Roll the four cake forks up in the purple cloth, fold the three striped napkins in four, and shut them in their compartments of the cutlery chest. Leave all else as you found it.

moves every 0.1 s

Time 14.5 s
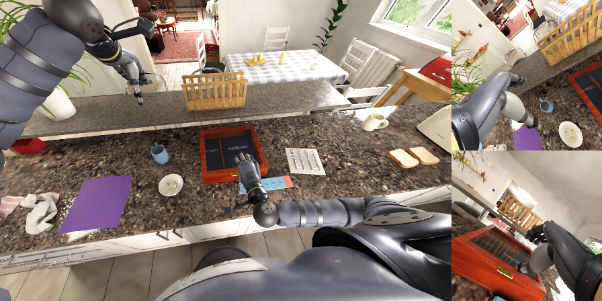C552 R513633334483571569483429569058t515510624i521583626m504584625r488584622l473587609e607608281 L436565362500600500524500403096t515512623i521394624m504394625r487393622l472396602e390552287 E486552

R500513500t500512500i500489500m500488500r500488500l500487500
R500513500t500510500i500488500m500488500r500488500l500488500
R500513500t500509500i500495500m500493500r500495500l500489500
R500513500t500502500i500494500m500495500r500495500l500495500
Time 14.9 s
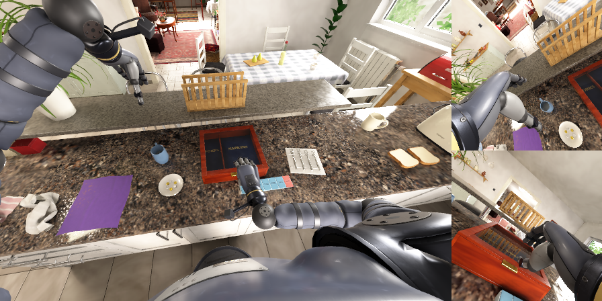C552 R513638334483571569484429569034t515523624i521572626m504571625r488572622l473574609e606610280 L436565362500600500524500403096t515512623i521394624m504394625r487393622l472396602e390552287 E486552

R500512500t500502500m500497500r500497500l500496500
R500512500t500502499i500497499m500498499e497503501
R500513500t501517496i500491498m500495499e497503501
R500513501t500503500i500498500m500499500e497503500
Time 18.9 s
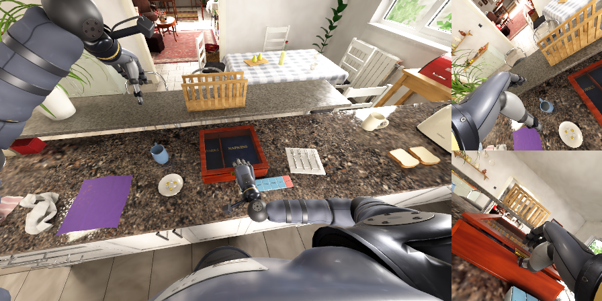C552 R512650341483571568483430569033t515520625i521568626m504568625r488569622l473571609e602612282 L436564362500600500524500403096t515512623i521394624m504394625r487393622l472396602e390552286 E486552

R499492500499500500500t500510499
R500493500t500511498
R500493501t501512498
R499493501t501512498
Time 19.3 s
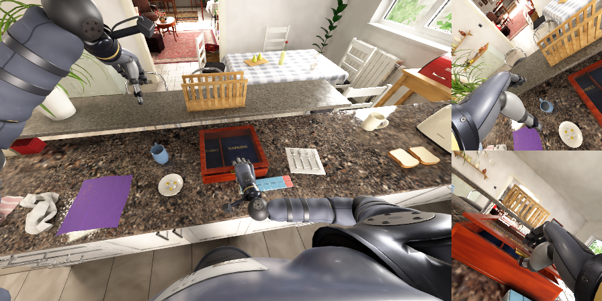C552 R511647341483572568483430570031t515522625i521568626m504568625r488569622l473571609e602611282 L436564362500600500524500403096t515512623i521394624m504394625r487393622l472396602e390552287 E486552

R499493501t501512498
R500493502t501512498
R500493502499500500500 L500500500
R499493502t501512498
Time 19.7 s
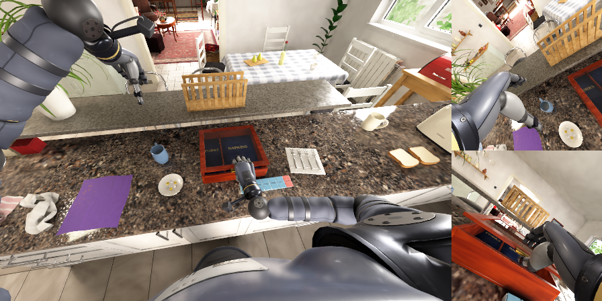C552 R511645341483572567483431570029t515524625i521568626m504568625r488569622l473571609e603611283 L436564362500600500524500403096t515512623i521394624m504394625r487393622l472396602e390552287 E486552

R499493503
R500493503
R500492503
R500492503500500499500
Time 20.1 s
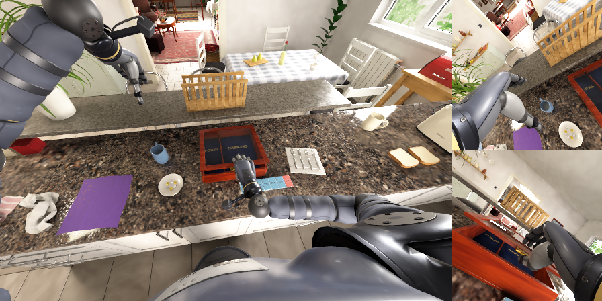C552 R511642342483572567483431570027t516526625i521568626m504568625r488569622l473571609e603610283 L436564362500600500524500403096t515512623i521394624m504394625r487393622l472396602e390552287 E486552

R500493503t500509497
R500494503499501500500
R500493503
R500493503t499508498
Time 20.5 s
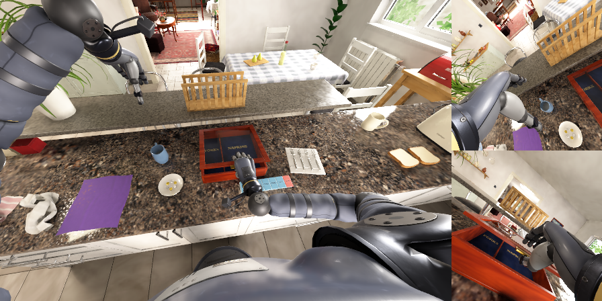C552 R511640342484573566483432571026t516527624i521568626m504568625r488569622l473571609e603610284 L436564362500600500524500403096t515512623i521394624m504394625r487393622l472396602e390552287 E486552

R500493503
R500493503t499507499
R500493503
R500493503
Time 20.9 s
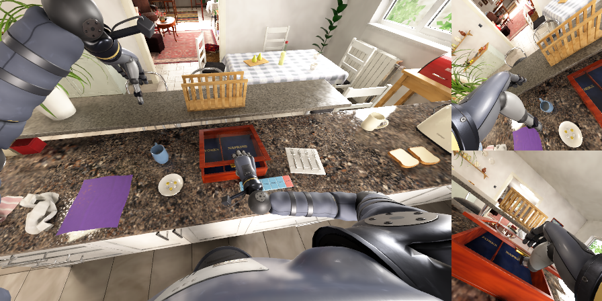C552 R511637343484573566483432571028t515526624i521568626m504568625r488569622l473571609e603609285 L436564362500600500524500403096t515512623i521394624m504394625r487393622l472396602e390552287 E486552

R500493503499500499500
R500494503
R500494504t499508499
R500493504
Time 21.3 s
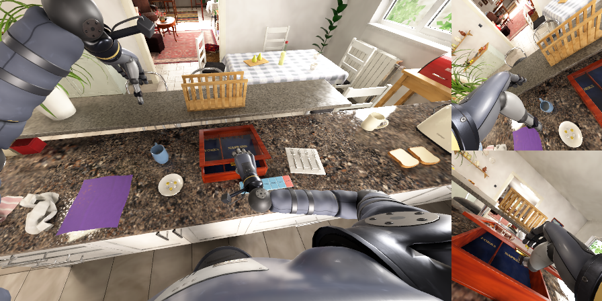C552 R511635344485574566483433572028t515525624i521568626m504568625r488569622l473571609e604609286 L436564362500600500524500403096t515512623i521394624m504394625r487393622l472396602e390552287 E486552

R500494503e501495505
R500496502
hold
Rt501508499
hold
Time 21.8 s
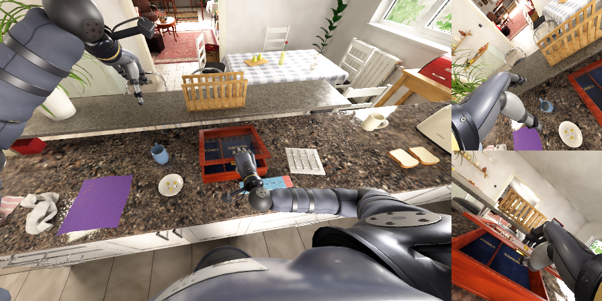C552 R511634344485574566483433572028t514525625i521568626m504568625r488569622l473571609e604608287 L436564362500600500524500403096t515512623i521394624m504394625r487393622l472396602e390552287 E486552

R500497502t501504499i500496500m500496500r500496500l500496500
R499492504499500500500t501514496i500493498m500497499r500493500l500493500
R499484506t503529490i499486495m500493497r500494500l500494500
R499476509498500500500t505543481i499481492m500491496
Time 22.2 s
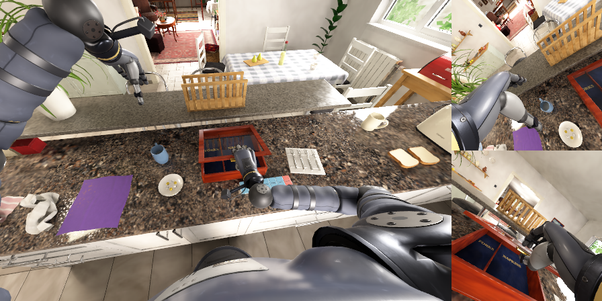C552 R511630345484575565483433573010t515535622i520558622m504563623r488563622l473565609e604607288 L436564362500600500524500403096t515512623i521394624m504394625r487393622l472396602e390552287 E486552

R498470512t505539481i499484494m500492497
R498467514498500499500t504527487r500498500l500498500
R498468516498500499500t503519492i500490497m500498500e497488519
R497469518498500499500t501510497i501493499m500500501r500498500
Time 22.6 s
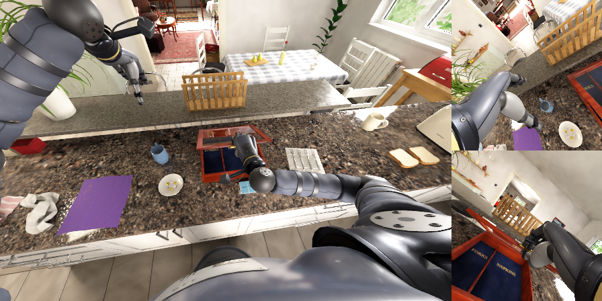C552 R510616351485576563482436574004t516540621i520559623m504559622r488561622l473563609e603603294 L436564362500600500524500403096t515512623i521394624m504394625r487393622l472396602e390552287 E486552

R497470519498500499500t500503499i501497500m500503502
R497470520497500500500t500499500i500499500
R497471521t500499500i500502500m500504501
R497472523498500499500t500499500i500504501m500503501
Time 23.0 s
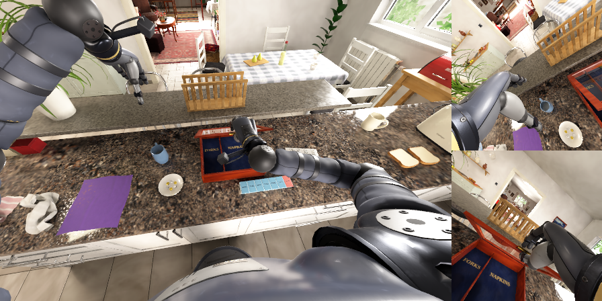C552 R509604359485579560482438577014t516531624i521558624m504563624r488560622l473563609e601599301 L436564362500600500524500403096t515512623i521394624m504394625r487393622l472396602e390552287 E486552

R497474524498500499500t499496501i500507502r500505500l500504500e493485519
R497476525498500500500t499498501m500501501e493485518
R498486517r500504500
Rt499506499
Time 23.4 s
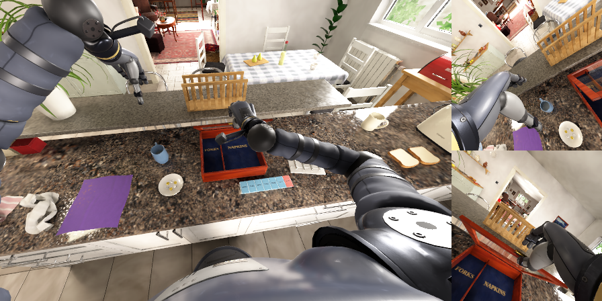C552 R508596366485580558481440578028t515521626i521564626m504564625r488565622l472566609e598593308 L436564362500600500524500403096t515512623i521394624m504394625r487393622l472396602e390552287 E486552

R501500502t499509499
R500500500500500500500t499511498
Rt499513498
Rt499514498
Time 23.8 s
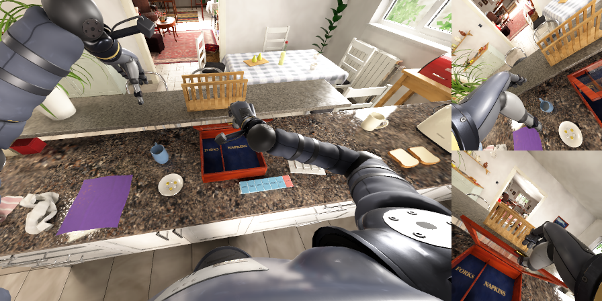C552 R508596365485580558481440578026t514523625i521564626m504564625r488565622l472566609e598593308 L436564362500600500524500403096t515512623i521394624m504394625r487393622l472396602e390552287 E486552

Rt500514497
Rt500514497
R501500503
R500497507t501512497
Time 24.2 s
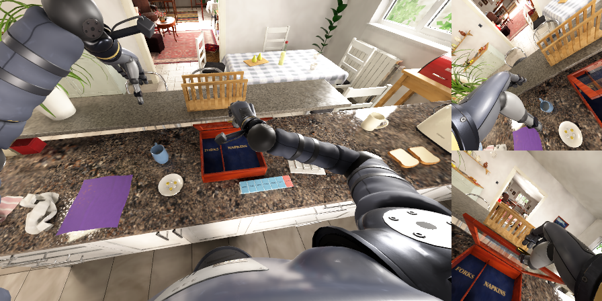C552 R508596366485580558481440578020t514529625i521564626m504564625r488565622l472566609e598593308 L436564362500600500524500403096t515512623i521394624m504394625r487393622l472396602e390552287 E486552

R500493513
R499488520499501499500
R498484527498501499500
R497482531498500499500t500508498
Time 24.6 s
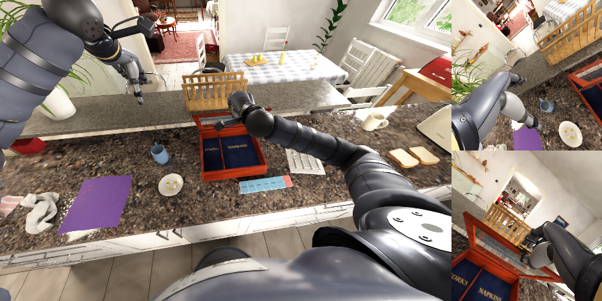C552 R507590374486581556481442579018t515532624i521564626m504564625r488565622l472566609e595591312 L436564362500600500524500403096t515512623i521394624m504394625r487393622l472396602e390552287 E486552

R497482531498500499500t500507498
R497483531e489486514
R497484532498500500500t499506498
R497485532498500500500
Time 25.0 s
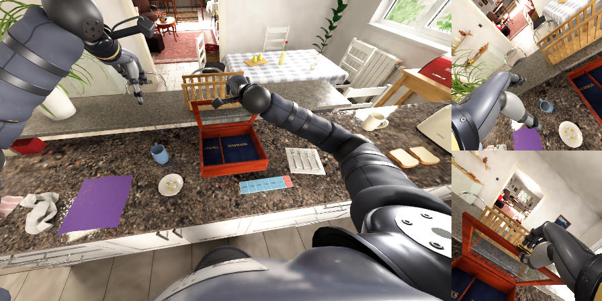C552 R506584387487583554480445581018t516531624i521564626m504564625r488565622l472566609e590585317 L436564362500600500524500403096t515512623i521394624m504394625r487393622l472396602e390552287 E486552

R496486533498500500500t499505498
R496488533
R495489533498500499500t499505499
R496491533
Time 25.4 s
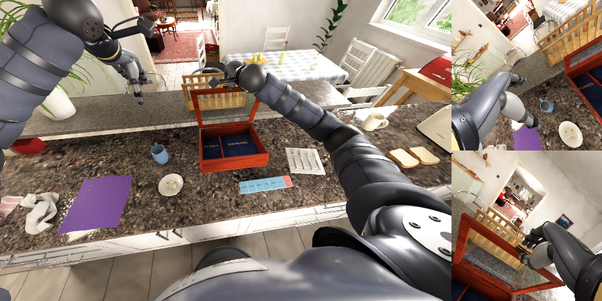C552 R504579401488585551480448583020t515529624i521564626m504564625r488565622l472566609e584581322 L436564362500600500524500403096t515512623i521394624m504394625r487393622l472396602e390552287 E486552

R496492533499500500500
R496495527499500500500
R497496521499501500500e490492506
R499499513e495493504
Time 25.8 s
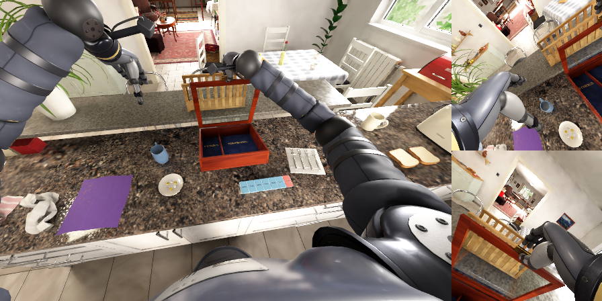C552 R502576411489586550480449584019t515530624i521564626m504564625r488565622l472566609e577577326 L436564362500600500524500403096t515512623i521394624m504394625r487393622l472396602e390552287 E486552

R500501505500500500500e499498501
hold
Rt500505499
R500502501
R500502503t500504499
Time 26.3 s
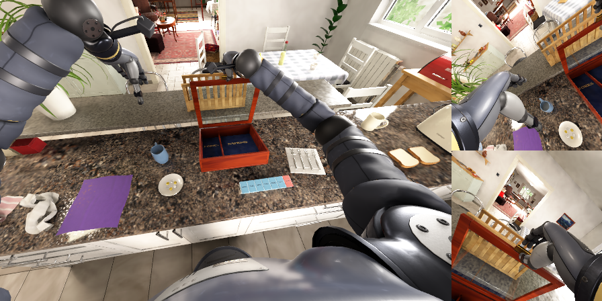C552 R502576411488586550480449584019t515530624i521564626m504564625r488565622l472566609e577577327 L436564362500600500524500403096t515512623i521394624m504394625r487393622l472396602e390552287 E486552

R499502505
R499502506499500500500
R499503507t500504499
R499503507
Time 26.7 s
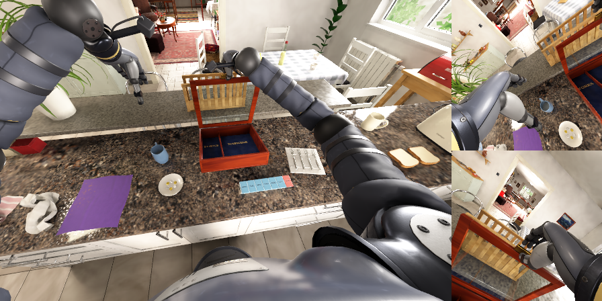C552 R502576414488586549480450584018t515531624i521564626m504564625r488565622l472566609e576576327 L436564362500600500524500403096t515512623i521394624m504394625r487393622l472396602e390552287 E486552

R499503507t500503500
R499503507t500502500
R499503507499500500500
R498504508t500501500
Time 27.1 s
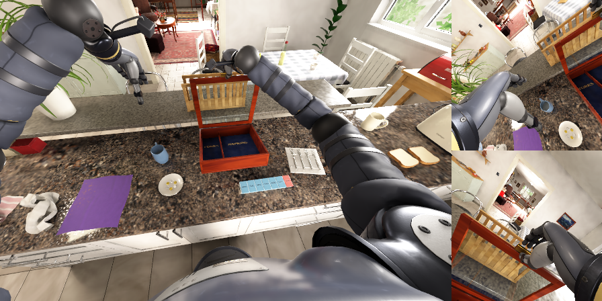C551 R502575416488587549480450584018t515531624i521564626m504564625r488565622l472566609e574575328 L436564362500600500524500403096t515512623i521394624m504394625r487393622l472396602e390552287 E486552

R498504508
R499505507
R499505507t501500500
R499505508
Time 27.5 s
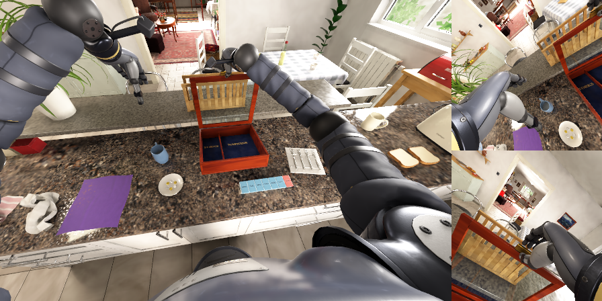C551 R501575418488587548480450584018t515531624i521564626m504564625r488565622l472566609e572575329 L436564362500600500524500403096t515512623i521394624m504394625r487393622l472396602e390552287 E486552

R499505508499500499500
R499505507t501500500
R498504507t500501500
R499503507
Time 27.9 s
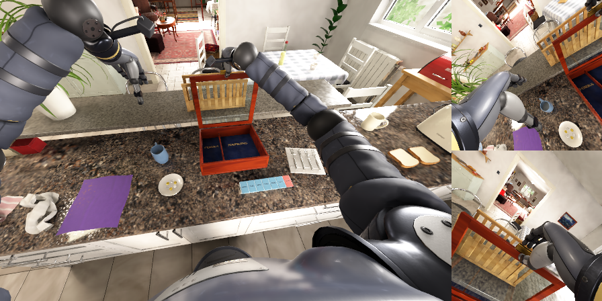C552 R501576421489587548480451585021t515528625i521564626m504564625r488565622l472566609e570574329 L436564362500600500524500403096t515512623i521394624m504394625r487393622l472396602e390552287 E486552

R499502507
R499503507499500500500t499503499
R499503507t499504499
R499504507
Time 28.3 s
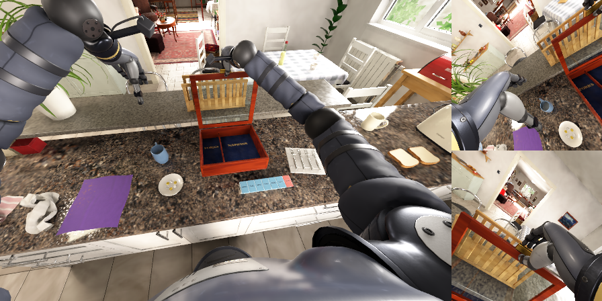C552 R500576424489588547480452585022t515527625i521564626m504564625r488565622l472566609e569573330 L436564362500600500524500403096t515512623i521394624m504394625r487393622l472396602e390552287 E486552

R499504506t499505499
R499503506
R499503507
R499503507
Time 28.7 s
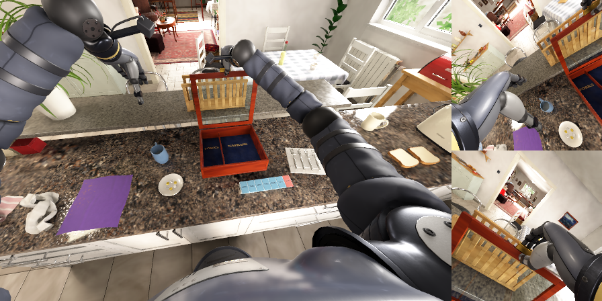C552 R500576426489588547480452585020t515529624i521564626m504564625r488565622l472566609e567572330 L436564362500600500524500403096t515512623i521394624m504394625r487393622l472396602e390552287 E486552

R499503506499500500500t500504499
R499503506
R499503506
R500503507
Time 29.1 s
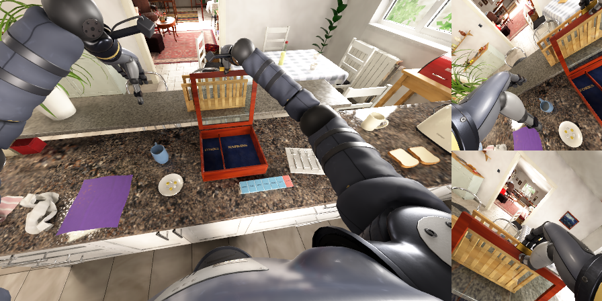C552 R500576428489588546480452586020t515529624i521564626m504564625r488565622l472566609e565571331 L436564362500600500524500403096t515512623i521394624m504394625r487393622l472396602e390552287 E486552

R499503507t500504500
R499504507
R499503506
R499503506499500500500
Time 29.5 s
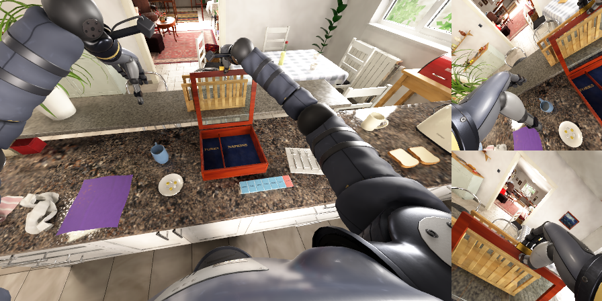C552 R499577431489588546480452586020t515529625i521564626m504564625r488565622l472566609e563570332 L436564362500600500524500403096t515512623i521394624m504394625r487393622l472396602e390552287 E486552

R500504507
R500505509
R499502502
Rt500509498
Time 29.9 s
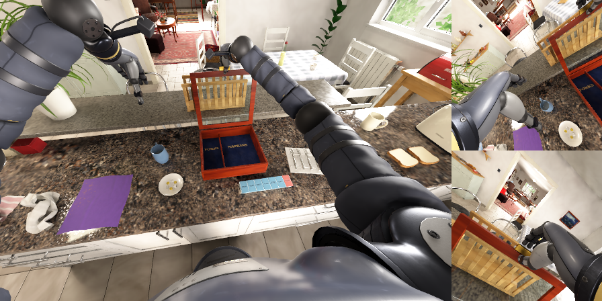C551 R499576432489588545480453586023t515526625i521564626m504564625r488565622l472566609e561569333 L436564362500600500524500403096t515512623i521394624m504394625r487393622l472396602e390552288 E486552

R500504502t500509498
hold
Rt500510498
hold
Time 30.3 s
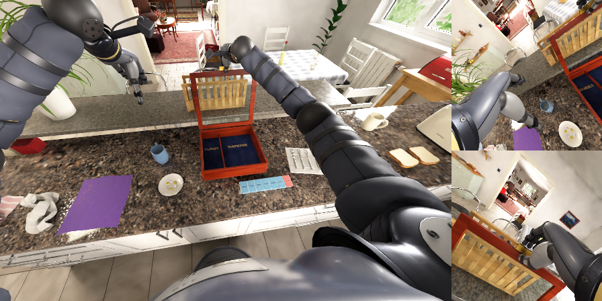C551 R499576431489588545480453586022t515527625i521564626m504564625r488565622l472566609e562570332 L436564362500600500524500403096t515512623i521394624m504394625r487393622l472396602e390552287 E486552

Rt500504498i500506500m500506500r500506500l500506500
R500503501t501498498i500510500m500510500r500510500l500510500
R500503500t501497498
R500502498t501496499
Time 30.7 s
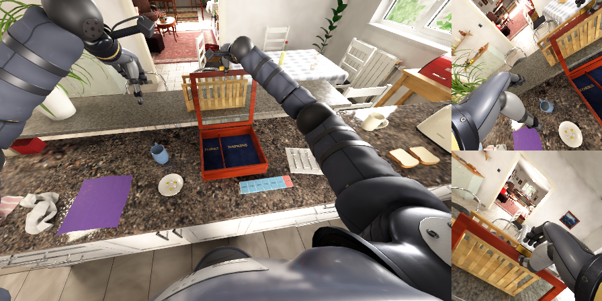C552 R499576431489588546480453586035t515523623i521573626m504573625r488574622l472576609e562570331 L436564362500600500524500403096t515512623i521394624m504394625r487393622l472396602e390552287 E486552

R501502496t500497499l500502500
R501503495t500498500
R501503496501500500500t500499500
R501504497t500500501
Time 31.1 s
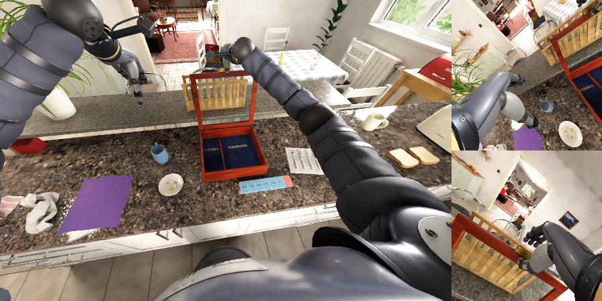C551 R500576429488588547480452585041t515518623i521574626m504574625r488575622l472577609e564571331 L436564362500600500524500403096t515512623i521394624m504394625r487393622l472396602e390552287 E486552

R501504497
R501504497
R501503496
R501503496t500504500
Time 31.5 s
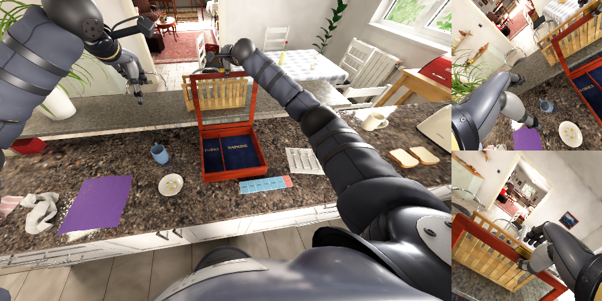C552 R500576427489588546480452585042t515517624i521574626m504574625r488575622l472577609e566572331 L436564362500600500524500403096t515512623i521394624m504394625r487393622l472396602e390552287 E486552

R501503497
R500503498
R500503499t499505500
hold
Rt499505501
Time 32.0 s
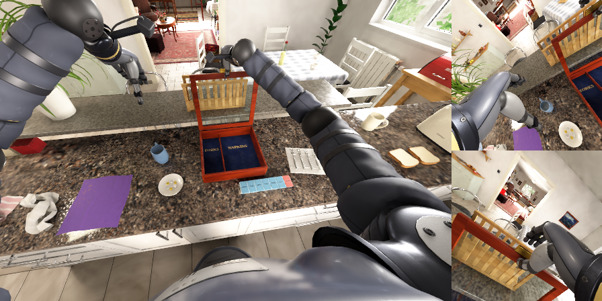C552 R500576426489588546480452585041t515518625i521574626m504574625r488575622l472577609e567572330 L436564362500600500524500403096t515512623i521394624m504394625r487393622l472396602e390552287 E486552

Rt499505500
hold
R500502501
R500498501
R500493500
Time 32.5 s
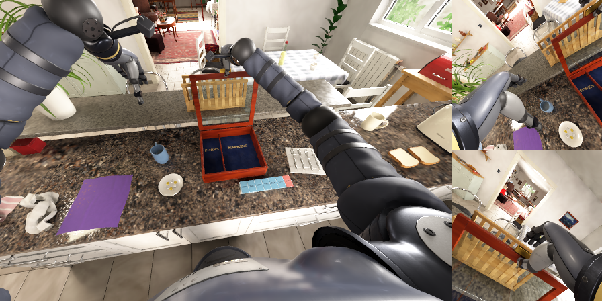C552 R500575426489588546480452586041t515518625i521574626m504574625r488575622l472577609e566572330 L436564362500600500524500403096t515512623i521394624m504394625r487393622l472396602e390552287 E486552

R500486499501500500500t500505499
R500482498
R500481498
R500482498
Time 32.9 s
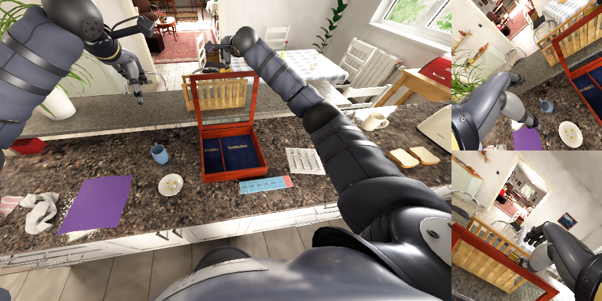C552 R500567425489587547480452585036t515523624i521574626m504574625r488575622l472577609e566569331 L436564362500600500524500403096t515512623i521394624m504394625r487393622l472396602e390552287 E486552

R500486498t500499500
R500491498t500497501
hold
Rt500497500
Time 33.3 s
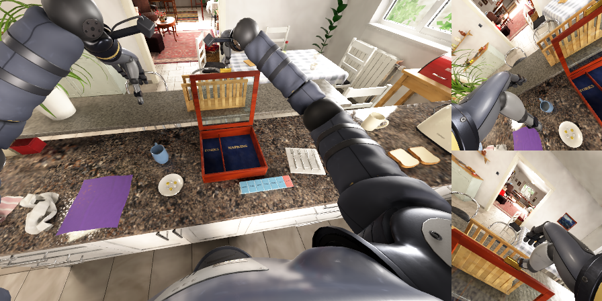C552 R500564424489588547480452585039t515520624i521574626m504574625r488575622l472577609e566567331 L436564362500600500524500403096t515512623i521394624m504394625r487393622l472396602e390552287 E486552

hold
hold
R507498494499498499500t500505500i500494500m500495500r500495500l500496500 L495499496500501500500
R516496487497496499500t500505500 L489499492500503500500
R525494479495493498500m500495500r500495500l500495500e530498494 L483498487500504500500
